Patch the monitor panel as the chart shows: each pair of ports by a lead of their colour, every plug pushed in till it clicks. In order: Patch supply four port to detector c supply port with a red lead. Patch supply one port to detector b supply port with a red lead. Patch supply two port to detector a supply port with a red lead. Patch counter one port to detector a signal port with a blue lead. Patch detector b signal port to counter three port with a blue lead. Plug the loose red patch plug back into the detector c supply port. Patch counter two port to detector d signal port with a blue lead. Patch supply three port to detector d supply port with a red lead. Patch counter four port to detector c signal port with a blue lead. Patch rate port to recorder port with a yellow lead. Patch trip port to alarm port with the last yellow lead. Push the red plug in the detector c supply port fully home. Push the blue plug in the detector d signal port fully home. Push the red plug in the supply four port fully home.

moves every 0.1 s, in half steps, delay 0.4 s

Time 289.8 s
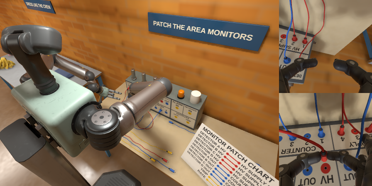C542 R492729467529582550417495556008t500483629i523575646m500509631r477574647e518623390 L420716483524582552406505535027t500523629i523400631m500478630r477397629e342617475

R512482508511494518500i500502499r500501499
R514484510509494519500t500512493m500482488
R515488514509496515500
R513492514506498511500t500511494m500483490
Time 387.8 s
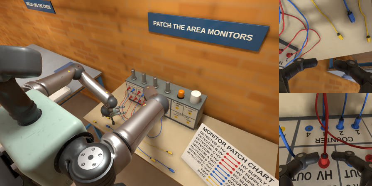C542 R519727457528584545416500553020t500480628i523607625m500518630r477602630e510624362 L427731445490582557403505475027t500523629i523399630m500478630r477397629e394626441

Rt500498500m500495500
Rm500495500
Rm500495500
Rm500495500
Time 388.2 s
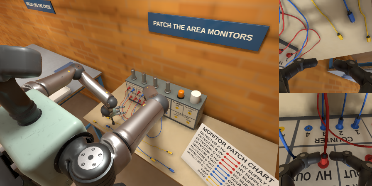C542 R519727458528584545416500554013t500484629i523602629m500514630r477602630e510624362 L427731444490582557403505475027t500523629i523399630m500478630r477397629e394626441

Rm500495500
Rt500504499i500500501m500498498
Rt500507498i500496503m500495496r500498502
Rt500512495i500494505m500488491r500496503
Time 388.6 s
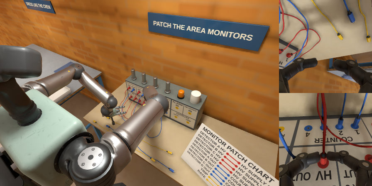C542 R519727458528584545416499554009t500482629i523602629m500509631r477602630e510624362 L427731445490582557403505475027t500523629i523399630m500478630r477397629e394626441

Rt500516491i500494505m500479484r500494505
Rt500518489i500496503m500476481r500493505
Rt500519488i500497502m500473479r500494505
R500498498t500521486i500497502m500471475r500494505
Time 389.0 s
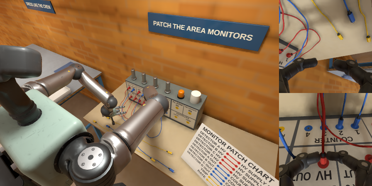C542 R519727458528584545416499554009t500482629i523599632m500508631r477601631e510624362 L427731444490582557403505475027t500523629i523399630m500478630r477397629e394626441

R502494500r500493505
R507492503m500470475r500495504
R509492507t500521485i500501499
R512492512r500497502
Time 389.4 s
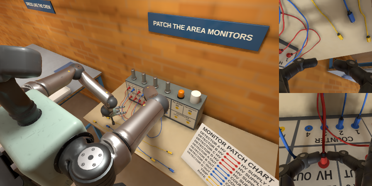C542 R519727458528584545416499554008t500483630i523590640m500509632r477595636e510624362 L427731444490582557403505475027t500523629i523399630m500478630r477397629e394626441

R511494514
R511494516
R511496516
R511494514
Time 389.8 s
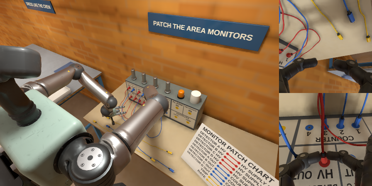C542 R520726458528585545416500554008t500483630i523586642m500509632r477590640e510624362 L427731444490582557403505475027t500523629i523399630m500478630r477397629e394626441

hold
hold
R505498503t500521486i500503498
R499498496t500517489i500507496m500477481r500503498
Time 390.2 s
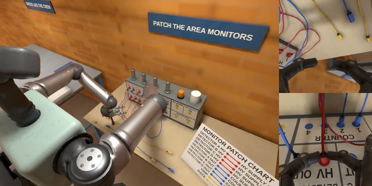C542 R521726459528585545416500554008t500483630i523584643m500509632r477588641e508625363 L427730444490582557403505475027t500523629i523399630m500478630r477397629e394626441

R497500494t500506495i500514490m500493492r500508495
R497500494t500498499i500518486m500507498r500514489
R492500489t500496499i500515488m500510499
R489498484t500495500i500512490m500511500r500508493
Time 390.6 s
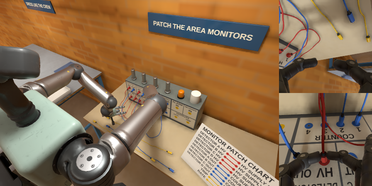C542 R521726459528585545416499554008t500483630i523584643m500509632r477588641e508625363 L427731444490582557403505475027t500523629i523399630m500478630r477397629e394626441

R492496487i500510490m500506501r500507494
Rt500499500r500504496
Rr500504496
Rm500499500r500502498
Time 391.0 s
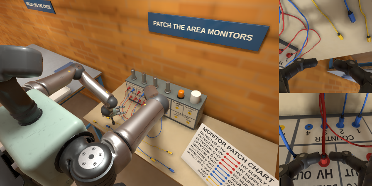C542 R520726458528585545416500554016t500482629i523598634m500515630r477598634e510624362 L427731445489582557403505475027t500523629i523399630m500478630r477397629e394626441

Rr500501499
Ri500503498
R497496494t500498500i500502498m500502500
R492486487i500501499m500503500
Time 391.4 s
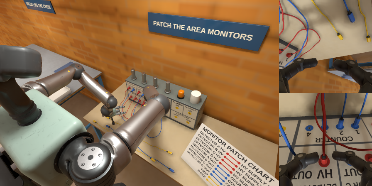C542 R519726457528584545416500554022t500479628i523603628m500519631r477602630e511624362 L427731445490582557403505475027t500523629i523399630m500478630r477397629e394626441

R486472476
R479460459i500499501
R472454446t500499500i500498502e533458480
R469450438
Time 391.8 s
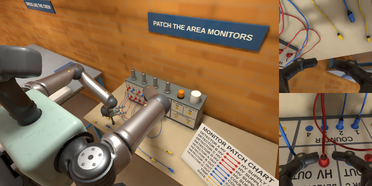C542 R519726457528585545416500554023t500479629i523605627m500519631r477602629e511623361 L427731445490582557403505475027t500523629i523399630m500478630r477397629e394626441

R469452438
R475462450
R484472464
R491486481
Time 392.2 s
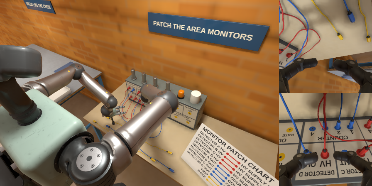C542 R514717448528584546416499554026t500478628i523604628m500521631r477602629e518616357 L427731445490582557403505475027t500523629i523399630m500478630r477397629e394626441

hold
hold
hold
hold
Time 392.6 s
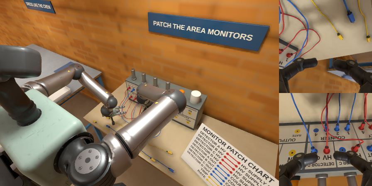C542 R509710439528584546416499554026t500477629i523603628m500521631r477602629e524610352 L427731444490582557403505475027t500523629i523399630m500478630r477397629e394626441

R502504479500508500500 L497500494e504494501
R507514458502518500500 L493506493500498498500e508494499
R514526431502528502500 L488510492502494498500
R519536409502538502500e517526481 L486512490502492498500
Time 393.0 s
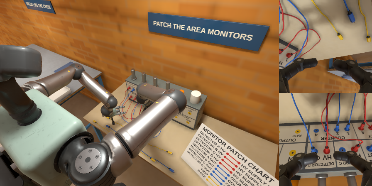C542 R509710438528585545416499554026t500477629i523603629m500521631r477602629e524609352 L427731445490582557403505475027t500523629i523399630m500478630r477397629e394626441

R521542397504544501500e515534479 L482518489502490498500
R522542391504546501500e512538478 L478522488502490498500
R523544388504546501500e512542476 L471528487502488498500
R523544388504546499500e508544478 L469530485501486496500
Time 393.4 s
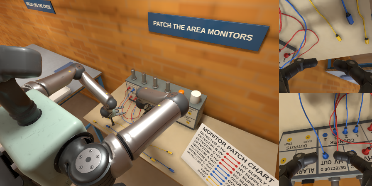C542 R511714428535584541425498566026t500477629i523603629m500521631r477602629e527612350 L425733444489582557404506472027t500523629i523399630m500478630r477397629e395626441

R522544391504546499500e506546479 L471532485501484496500
R522544391504548499500e503540483 L473534486501484496500
R522544391504548499500e499528492 L478536490502484498500
R522544391504546499500e500524490 L485534495502484498500
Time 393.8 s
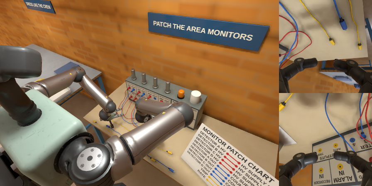C542 R517724404546583530452495587026t500477629i523603629m500521631r477602629e530619344 L420738441486581556407508464027t500523629i523399630m500478630r477397629e395630440

R522544393504546499500 L489532498500486498500
R524544392504548497500 L492532499500488498500
R522546395502548498500 L496530499502488500500
R520550407502548498500 L500524500500490500500
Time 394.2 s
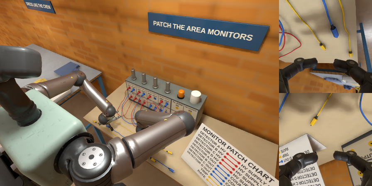C542 R522734380554583516485491598026t500477629i523603629m500521631r477602629e532627340 L415746439481581555412511453027t500523629i523399630m500478630r477397629e394636438

R519558436502548498500 L500520502500492498500
R515560467502544500500e482538501 L501520504500494498500
R508552490502536500500 L500516502500494500500
R505536503500524500500 L500510502
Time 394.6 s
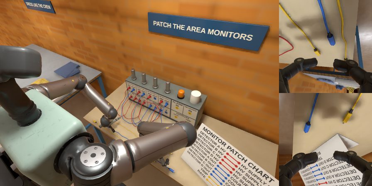C542 R527744357557582498520489597026t500477629i523603629m500521631r477602629e533636333 L414753439476581553417512445027t500523629i523399630m500478630r477397629e395642436

R500518502500512500500
R500504500
hold
hold
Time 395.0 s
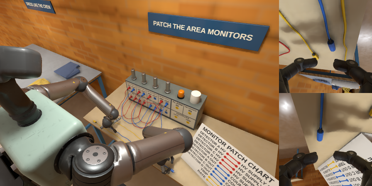C542 R530756351555581482548487587026t500477629i523603629m500521631r477602629e530644332 L414757440474581552420512441027t500523629i523399630m500478630r477397629e395645434

R498498498
hold
R496498501 L498500500
hold
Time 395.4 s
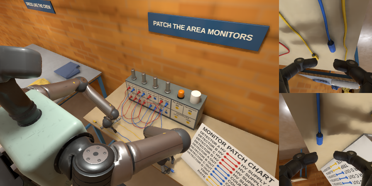C542 R531758351555581480550487586026t500477629i523603629m500521631r477602629e529646333 L414757440474581552420512441027t500523629i523399630m500478630r477397629e395645434

hold
hold
R495512497500504500500 L498508498497502505500
R495524497498508500500 L498518498492504510500
R496530499498508500500 L498528498490504512500
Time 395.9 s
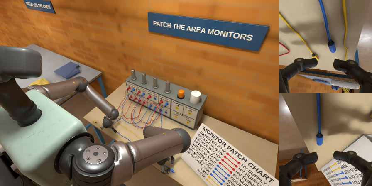C542 R530757351555581480550487586026t500477629i523603629m500521631r477602629e529646333 L414758440474581552420512441027t500523629i523399630m500478630r477397629e395645434

R496528501500506500500 L498532498492504512500
R497526496 L498530498495504507500
R500522498 L498524498
R498516498 L498518498
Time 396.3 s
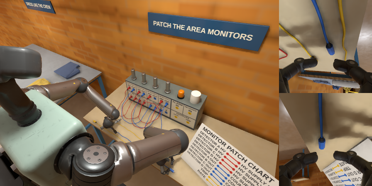C542 R530761351554581477553488584026t500477629i523603629m500521631r477602629e527648333 L414760440471582549419506442027t500523629i523399630m500478630r477397629e396646433

R498512498 L500516498i500499499
R498508500 L500514498i500499499
R500504502i500499501 Li500499499
Li500499499
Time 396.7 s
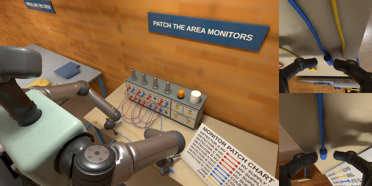C542 R530767351553581476555488583026t500477629i523603629m500521631r477602629e524652334 L414766440468582548417501444027t500523629i523397629m500478630r477397629e398650430

Rt500499502i500498502
Li500501501
Li500502502
Rt500499503 Li500503503
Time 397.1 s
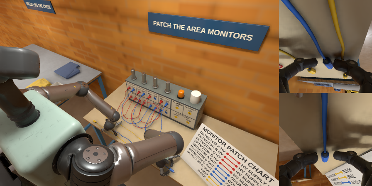C542 R529768350553581476555489583026t500478628i523603628m500521631r477602629e523653334 L414768440470582549418504443027t500523629i523394626m500478630r477397629e397651430

Li500504503
Ri500500501 Li500507506
R500506500t500503501i500501499m500496500 L502506498t500496500i500505504m500504500
Rt500504501m500495500 L501510496t500495500i500503503m500505500
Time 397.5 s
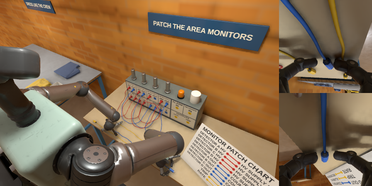C542 R529768350553581476555489583027t500477628i523602630m500521631r477602629e523653334 L414768440470582548418503443027t500523629i523393625m500478630r477397629e397651430

R500508500m500495500 Lm500505500
Rt500503501m500495500 L499510496t500496500m500505500
Rm500495500 Lm500505500
Rt500503501m500495500 Lt500497500m500505500
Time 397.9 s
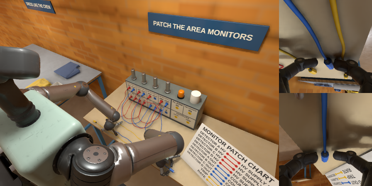C542 R529768350553581476555489583024t500478628i523601630m500520631r477602629e523653334 L414768440471582549418504443025t500522629i523395627m500480631r477397629e397651430

Rm500495500 Lt500496500m500505500
Rt500504501m500495500 Lt500496500m500505500
Rm500495500 Lt500495500m500502500
Rt500501501m500500499 Lt500498499i500504504m500503498r500501501
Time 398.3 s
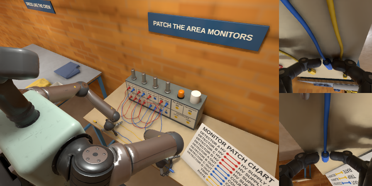C542 R529768350553581476555489583016t500480628i523599632m500514631r477602629e523653334 L414768440470582549418504443016t500520629i523394626m500486631r477397629e397651430

Rt500501500i500503497m500497498r500499501 Lt500496498i500506506m500506496r500504504
Rt500503499i500501500m500494496r500495504 Lt500494497i500509509m500509495r500506505
R503506504t500504499i500497503m500491496r500494505 Lr500506505
Ri500494505m500493496r500494505 Li500508507r500506505
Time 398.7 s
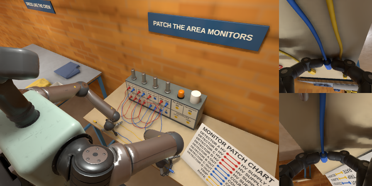C542 R529768350553581476555489583011t500482628i523599632m500510631r477602629e523653334 L414768440470582548418504443012t500519629i523394625m500489631r477397629e397651430

Rt500505499m500493496r500494505 Lr500506505
Rt500509497i500493505m500487492r500493505 Lt500490495i500507506m500513492r500507505
Rt500515493m500479485r500493505 Lt500484492i500506505m500521486r500503502
Rt500517491i500493505m500476482r500493504 Lt500482490m500524483r500502501
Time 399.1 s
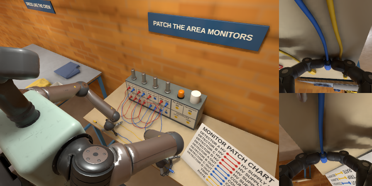C542 R529768350553581476555489583010t500482627i523599632m500509630r477598633e523653334 L414768440471582549418504443010t500518629i523394626m500491629r477403634e397651430

Rr500493504 Li500507507r500504502
R502502502m500475481r500493504 L501506496t500482489i500508507m500524482r500505503
R502494502t500517491r500493504 L501500496t500481489i500507506m500525482r500506504
R499482504500496500500t500517490i500493505r500493503 L502494498i500506506r500506503
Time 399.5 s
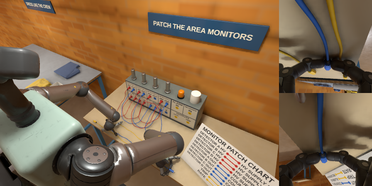C542 R529768350553581477555488583009t500482628i523597634m500509630r477590639e523653334 L414768440470582548418504443009t500518629i523393625m500491629r477409639e397651430

R495468507500488500500e509476507 L501490496t500481488i500506506m500526481r500504502
R488456514500476500500t500514492i500493504m500478484r500496502 L503482493497508507500
R480448524500464500500t500510495i500493504m500483489r500495502 L507474493499516504500i500506506r500503501
R466446540500456498500t500508496i500493504m500487492r500497502 L511466496500522502500t500483489i500508506m500524482
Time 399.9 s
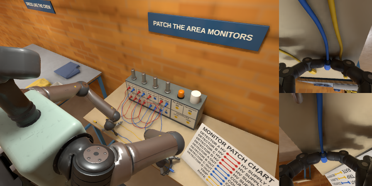C542 R530767351553581477554488583009t500483628i523594636m500509631r477582643e524652334 L414768440470582548418503443009t500517629i523395626m500491630r477414642e397651430

R452450563500454498500i500493504r500499501 L518460499500528502500t500486492i500507506m500520487r500505502
R440458575498454498500t500509495i500495502m500486491r500501500e474478551 L523462502500530502500t500490494i500506505m500514491r500506502
R433460583500454500500t500508496m500487492r500501499e469478554 L530462507500532500500i500507504m500513492r500504502
R432462585500454500500e468476552 L539464512500534500500i500507504r500501501
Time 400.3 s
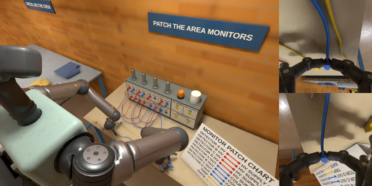C542 R527757356557582489536488593009t500483629i523585642m500509631r477576646e527646335 L416763439472582550413501450009t500517630i523401633m500491630r477419644e397649431

R433462583500456498500i500498501r500501499 L545466514500534500500i500504503r500499500
R442466585502456500500 L549468516500534498500e484476515
R457474589502454500500 L549468516500534498500t500489494m500515491r500499499e465486518
R474484598500452500500t500509495m500486491 L550468518500534498500i500497498e459488519
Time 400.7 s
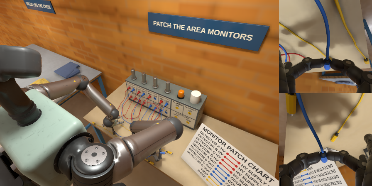C542 R514748373557582509502488599009t500483629i523579644m500509631r477576646e523641344 L422755441484582555404501471009t500517630i523410640m500491631r477424646e398642434

R497494600500452500500t500511494m500483489e519470495 L550468520502534498500t500490494m500514492e463482521
R521504600500452502500t500513493m500481487e538484471 L550468520502534498500t500488493m500516490e477470518
R542512600502454502500t500514492m500479485e539492465 L554466517500534498500t500489494m500515491e476466516
R551518597502456502500t500516490m500476482e527502471 L553468515500534498500t500488493m500517489e474468517
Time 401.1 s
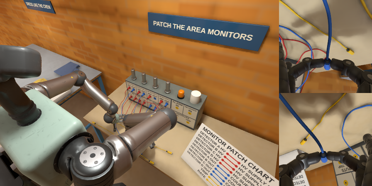C542 R503742393551581528468488594009t500483629i523578645m500509631r477577645e518635352 L433748444499582557400501497009t500517630i523413641m500491631r477423646e395636438

R554520598502454502500t500517489m500474480e518514475 L551466515499534496500t500486491m500520487e470472515
R551520595502458502500e505526483 L548466518499534496500t500484490m500522485e472472513
R547522581502468502500e487530498 L548468520498534498500t500483489m500524483e482470511
R540526566502480502500t500518489m500473478e476540504 L545472516498532498500m500523483e481478507
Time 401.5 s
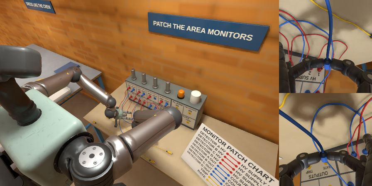C542 R507744416540581543438489578009t500483629i523577645m500509631r477577645e522631350 L445742449514582555402502521009t500517630i523413642m500491631r477423645e388631442

R538530554502488502500e466544512 L541472515500528498500m500524482e483484507
R531530539 L530478511500522498500m500523483
R523524528502498500500 L521484506500516498500t500487492i500499499m500519488r500502501
R515516516 L511490504t500490494m500514492r500503501
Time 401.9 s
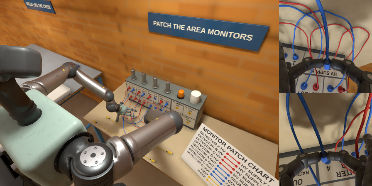C542 R517749436526581552420489559008t500483629i523577645m500509631r477577645e523635347 L456735453529582549411504545009t500517630i523413642m500491631r477423645e383625444

Rt500515491i500499500m500476483r500499501 L504494499500504500500r500501501
Rt500512494i500497501m500481488r500497502
Rt500509496m500484491r500497501 Li500495497r500499500
Rt500510495i500499500r500499500
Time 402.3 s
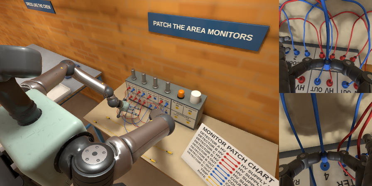C542 R523755445524581553417488555008t500483629i523577645m500509631r477577645e516643350 L463731456536582544418505558009t500517630i523415642m500491631r477423645e381621445

Ri500501500m500484490r500501499
hold
R501500496
hold
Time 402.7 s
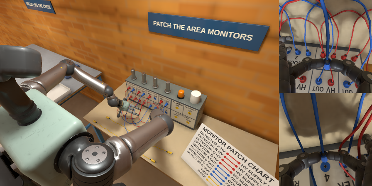C542 R524756445524581554418488555008t500483630i523575646m500509632r477575646e515644351 L463731456537582544419505558009t500517630i523415643m500491631r477424646e381621446

Ri500501499r500501500
Lr500499499
hold
R502496500
R507492505498498502500
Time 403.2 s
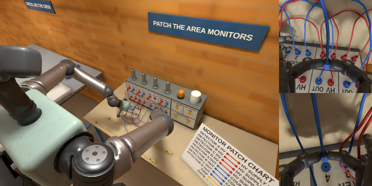C542 R524756445524581554418488555008t500483630i523577646m500509632r477577645e515644350 L463731456537582544419505558009t500517630i523412641m500491631r477424646e381621446

R510486512496494503500
R513486516494494503500
R513488516496496503500
R511492514498498502500
R510494510
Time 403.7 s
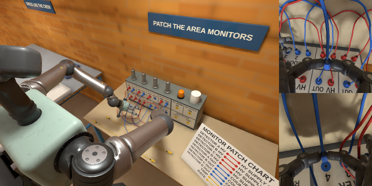C542 R525755446523582553417488554008t500483630i523577645m500509632r477577645e514644351 L463731456537582544419505558009t500517630i523412641m500491631r477423645e381621446

R503496506
hold
hold
hold
